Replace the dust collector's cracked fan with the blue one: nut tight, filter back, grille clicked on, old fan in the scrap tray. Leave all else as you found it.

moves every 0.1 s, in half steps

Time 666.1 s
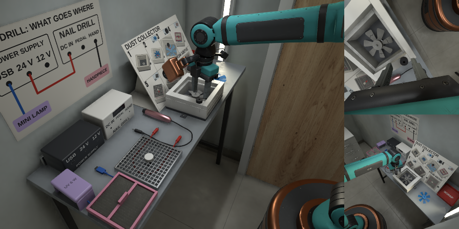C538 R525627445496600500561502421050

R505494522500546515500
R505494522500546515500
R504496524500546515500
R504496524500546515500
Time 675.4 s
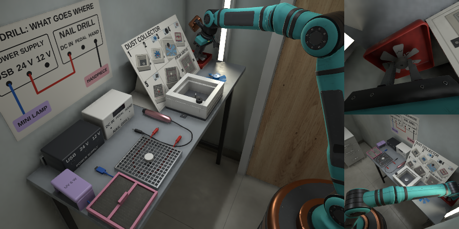C538 R533646566472592527431500428032

R501526497
hold
R501504497
hold
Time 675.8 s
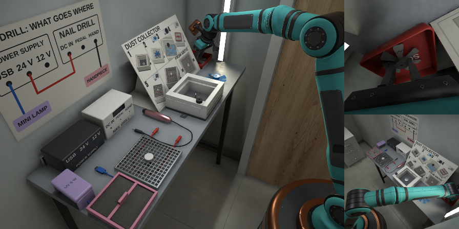C538 R533650565472592527431500428032

hold
hold
R502496499500500500518
hold
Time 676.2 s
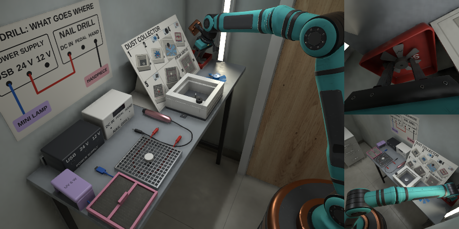C538 R533650565472592527431500428050

hold
R501496497
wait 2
R511468489
R524440479
R549420462
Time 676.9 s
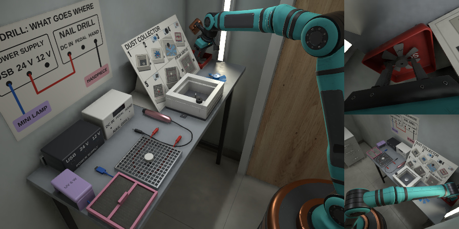C538 R534646564472592527431500428050

R572424449
R588444431
R592464414
R578482394498502496500
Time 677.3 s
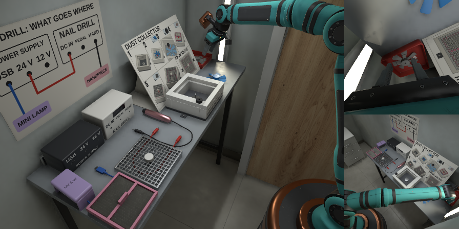C538 R547636554471592527431500428050

R556490378496504495500
R536494366495504493500
R523496363493504494500
R517496368493504494500
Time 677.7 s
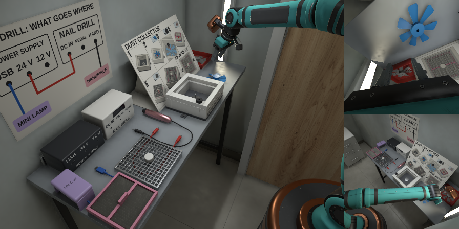C538 R555635533474593526429500429050

R512498378494504496500
R510498403496504495500
R509498427
R506498456497502497500
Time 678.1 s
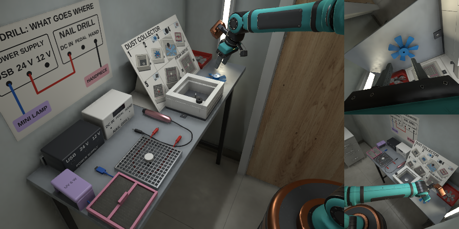C538 R556635516477594524428500431050

hold
R501496491
hold
hold
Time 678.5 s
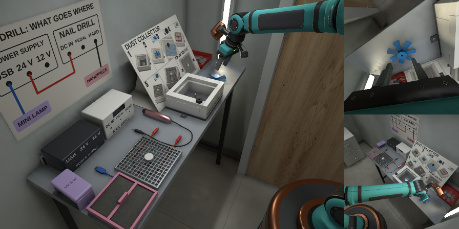C538 R556636513478595523427500431050

hold
R496520502
R490544508
R486564512
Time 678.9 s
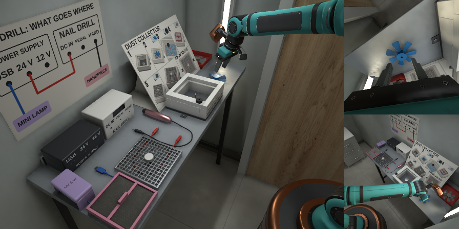C538 R555640514478595523427500431050

R484568513
R487558510
R490544508
R495526504
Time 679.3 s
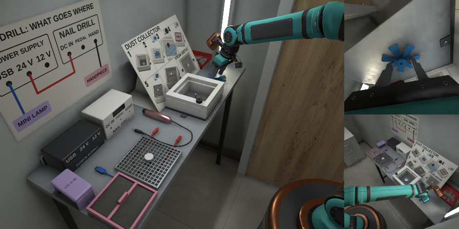C538 R553650516478595523427500431050

hold
hold
hold
R499496498501500502460
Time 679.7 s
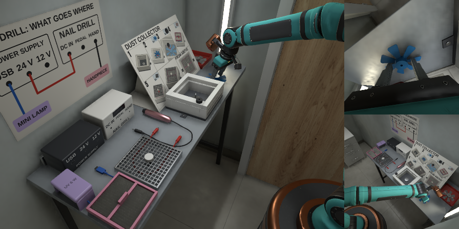C538 R553651516478595523427500431046

R499496498500500500460
R502496499500500500464
hold
hold
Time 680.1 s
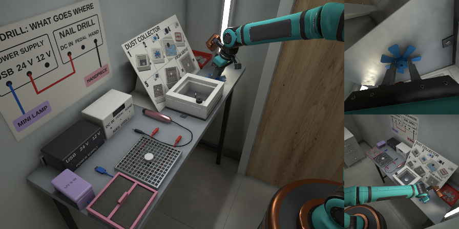C538 R553651516478595523427500431030

hold
R501468497500498500500
R498436496500496500500
R497400493501494502500
R493386483500492500500
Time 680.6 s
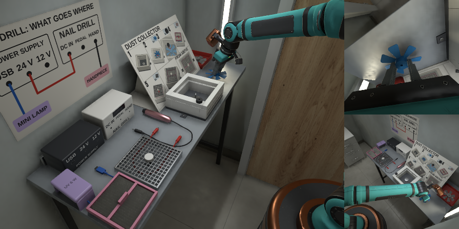C538 R552643516477595523429500430030

R480392463500492500500
R467410440500492500500
R452442414500492500500
R443468398500492500500
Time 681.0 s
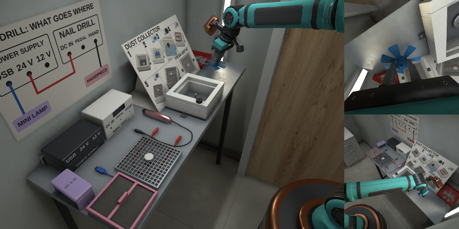C538 R547627508477595522432500427030

R438486387500492500500
R435494384501492502500
R435496384499492503500
R435498384498492501500
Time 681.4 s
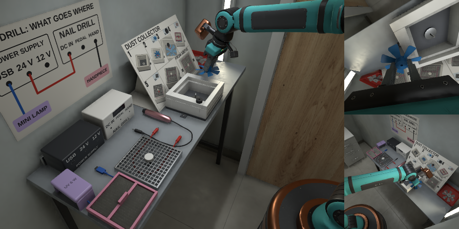C538 R536626489476595522435501424030

R435502384498492501500
R439508389500492500500
R453524411
R468540438
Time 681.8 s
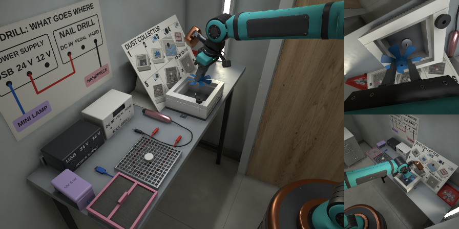C538 R526627471475595521439501421030

R482552466498498501500
R492548486
R500534496
hold
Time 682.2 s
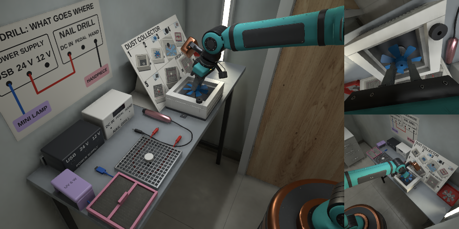C538 R523636467475595520440500420030

hold
hold
hold
R501500497
R501504497
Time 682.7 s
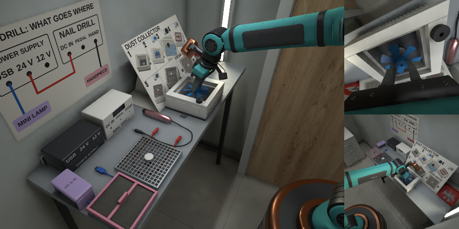C538 R523637467474595520440500420030

R501508497
R501510497
R501510497
R501510497
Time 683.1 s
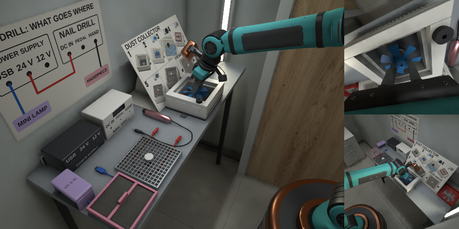C538 R523639467475595519440500420030

R502510499
R502510499
R502510499
R501510497
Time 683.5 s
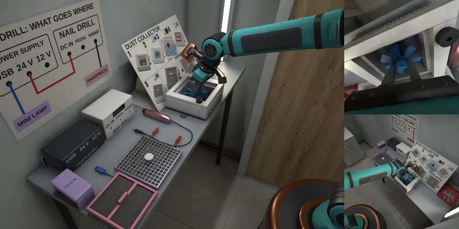C538 R523641467475595520440500420030

R501510497
R501510497
R501510497
R501510497
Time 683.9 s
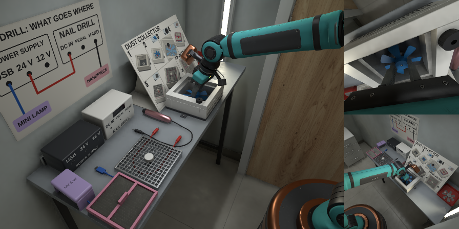C538 R523643467475595520440500420030

R502510499
R502510499
R502508499
hold
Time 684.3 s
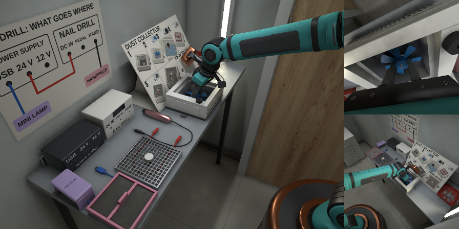C538 R523645467475595520440500420030

hold
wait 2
R501498497500500500520
hold
hold
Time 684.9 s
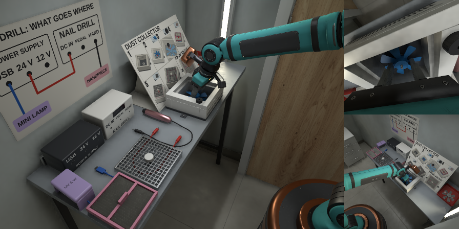C538 R523645467475595520440500420050

hold
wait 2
R510470492500500500490
R517442484
R520420475500494500500
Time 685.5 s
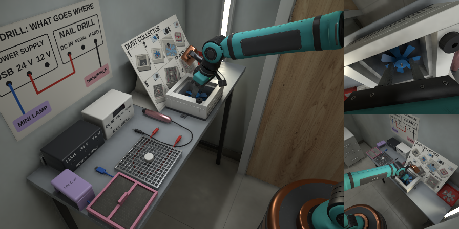C538 R524642466475595519440500420040

R516422465501488497500
R510444466500476494500
R505464470501464491500
R501478476500458489500
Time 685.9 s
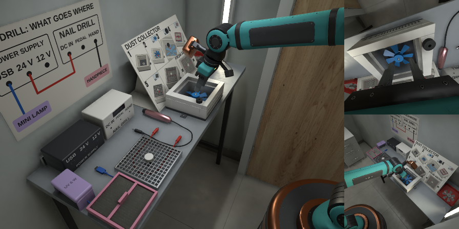C538 R526632461475595517449502414040

R501484476502456488500
R501486476500454489500
R500486474500454489500
R498488475500454489500
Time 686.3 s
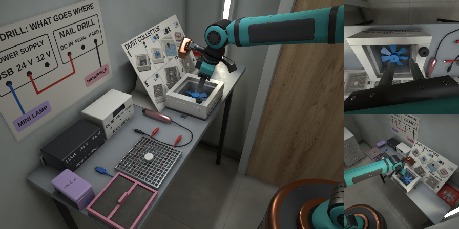C538 R526629457478597511474505404040

R498490475500456489500
R500490474500456489500
R500490474500456489500
R500488474500454489500
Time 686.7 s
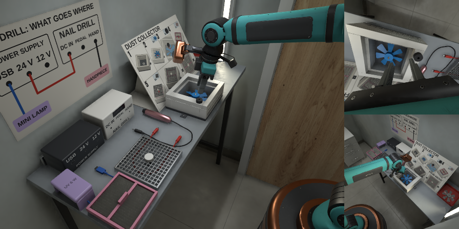C538 R526628453482598506501506400040

R498488475500454489500
R498488475502454488500
R500490474502456488500
R500490474500456489500
